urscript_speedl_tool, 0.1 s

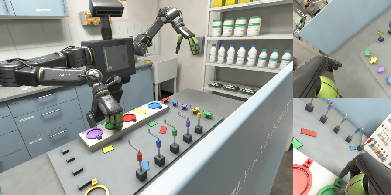R -147 365 579, 3 100 -1, 67 -3 -75, 14, tips 15 26 124, 15 64 126, 7 45 63, -10 43 56, -22 42 51. L 211 124 920, 0 100 0, -67 0 75, 96, tips 15 12 123, 21 -106 124, 4 -106 125, -13 -107 122, -28 -104 102. Base. Camera 423, -2 39 92, 100 6 0

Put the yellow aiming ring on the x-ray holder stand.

speedl(in_tool([0.000, 0.000, 0.000, 0.00, 0.00, 0.00]), a=5) # right
rq_move(208) # right
set_thumb([0.000, 0.019, -0.002]) # right
set_index([0.000, 0.000, 0.000]) # right
set_middle([0.000, 0.000, -0.015]) # right
set_ring([0.000, 0.007, -0.015]) # right
set_little([0.000, 0.000, 0.000]) # right
speedl(in_tool([0.000, 0.000, 0.000, 0.00, 0.00, 0.00]), a=5) # left
rq_move(0) # left
set_thumb([0.000, 0.000, 0.000]) # left
set_index([0.000, 0.000, 0.000]) # left
set_middle([0.000, 0.000, 0.000]) # left
set_ring([0.000, 0.000, 0.000]) # left
set_little([0.000, 0.000, 0.000]) # left
set_base([0.000, 0.000, 0.00])
